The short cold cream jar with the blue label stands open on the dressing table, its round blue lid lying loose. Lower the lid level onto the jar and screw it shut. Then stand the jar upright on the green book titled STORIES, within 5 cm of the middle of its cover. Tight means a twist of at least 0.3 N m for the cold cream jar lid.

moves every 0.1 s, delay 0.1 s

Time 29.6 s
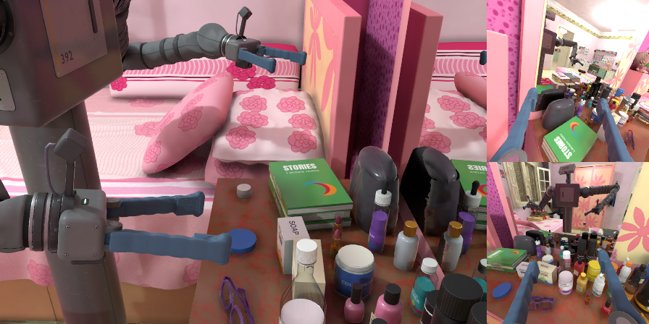C528 R491579359594521526530481407124e375512306 L528570514578508438439492421124e400581581

hold
R501506505501499500500 L501502492502502501500
R501515514503497499500 L502504478504506502500
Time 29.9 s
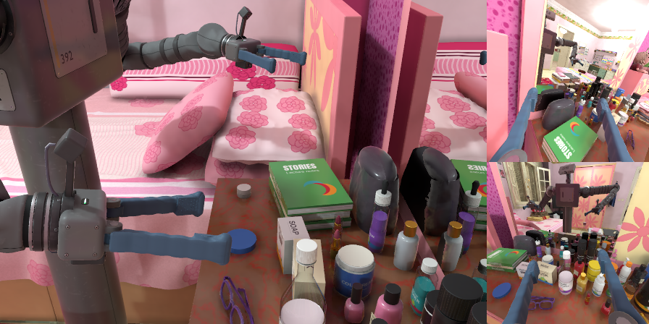C528 R491579359594521526530481407124e375512306 L528570514578508438439492421124e400581581

R502527525505494498500 L504507460508511503500
R503538534506491497500 L506510445511516505500
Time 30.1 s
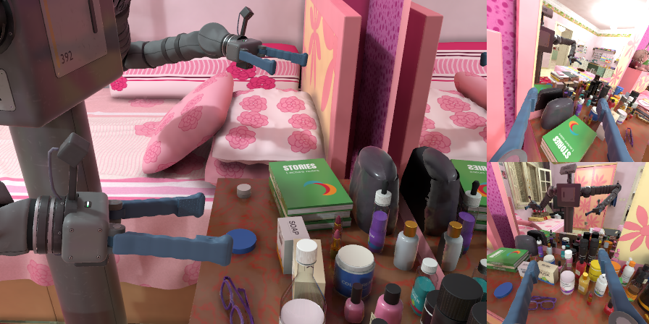C528 R491581361594521528532482407124e376514306 L528571511576510436436493423124e402581583

R504545541507489497500 L507512435513519506500
R504549545508488497500 L507513431514520507500
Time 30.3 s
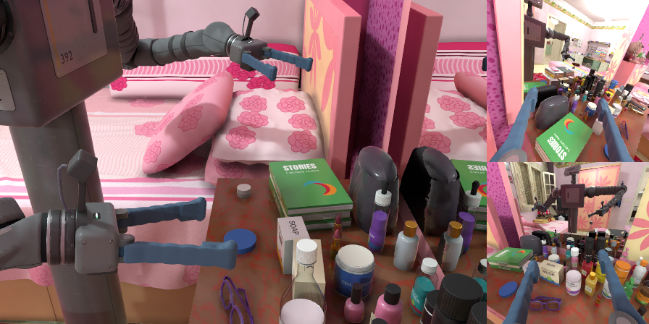C528 R492587366593518533536484408124e379520305 L529572502570516430430495429124e409579585

R504550546508488497500 L506514430515519508500
R503550546509488498500 L507516432516517508500e587494489
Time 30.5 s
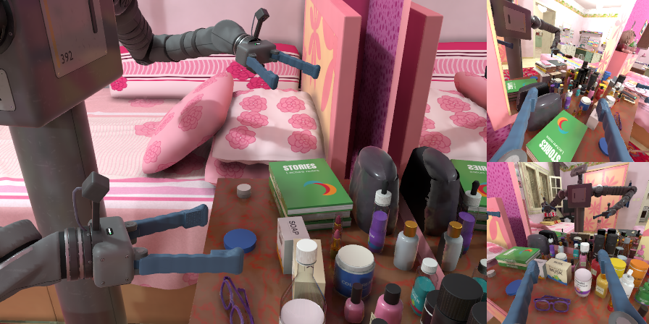C528 R493596375590514541543488410124e385535305 L531575488559525423421498438124e429576589

R503550546509488498500 L507518432516515509497e586504474
R503550547508488498500 L507520431517513510500e585511460
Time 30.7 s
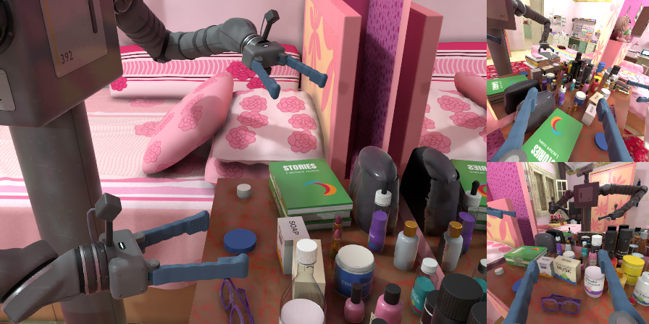C528 R493602380588511546547491412124e387540305 L532577480553532422417499444124e435575588

R503550547508488498500 L508522430517509512500
R503548545508489497500 L508525429518504513493
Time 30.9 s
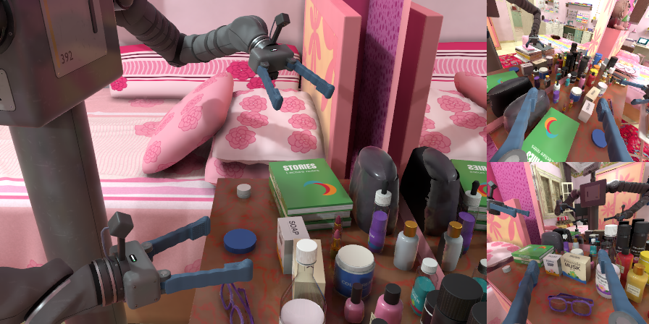C528 R494612389585506553553495416124e393555309 L534581467544544422413499450124e454578579

R503542539507490498500 L508527431519499514488
R502534531505492498500 L508528435519494514500
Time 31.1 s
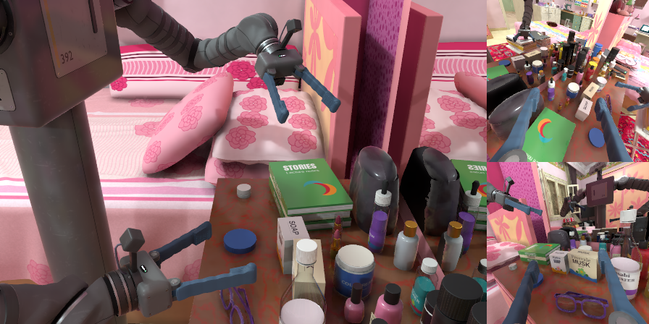C528 R494617394582503557557497418124e395559310 L535584458541551424413497451113e461579575

R501523522503494499500 L508529441519490513495
R501514513 L507529446519487513500e560488431
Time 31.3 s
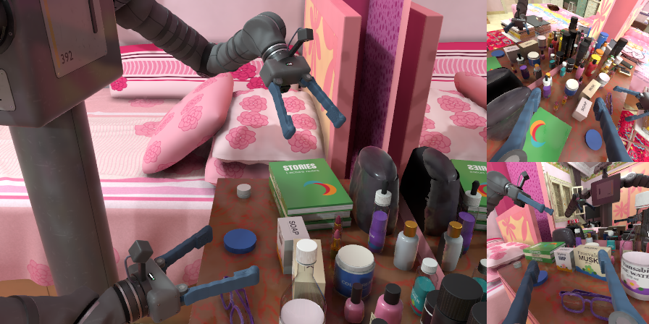C528 R494623400579500561561499421124e400568314 L536590446538564433415495447107e477580559

L506529450518485512494e557477434
R500503503 L506529452518484512500e557463437
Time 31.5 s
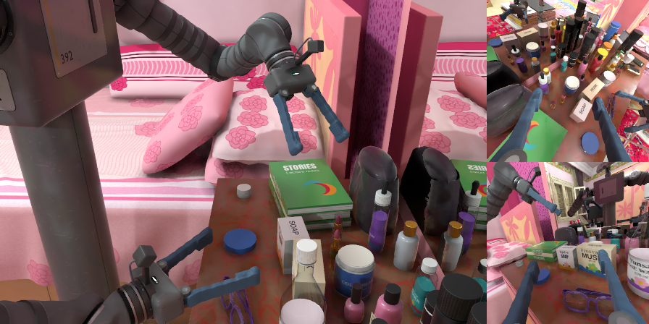C528 R494625401579500562562500421124e401569315 L537593440538571440419495442102e482580553

L507532454517484511496e552458436
R500501500 L510537454517484511500e544460431
